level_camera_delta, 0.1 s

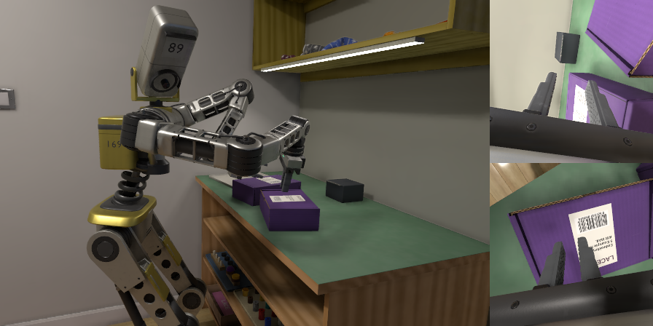R 138 268 1114, -12 96 25, -8 -26 96, 19. L 72 254 1314, 92 30 25, -31 95 -3, 40. Base. Camera 400, 0 17 99, 100 -2 0

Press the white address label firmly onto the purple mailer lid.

R513483451500500500521 L500500500 B500500500
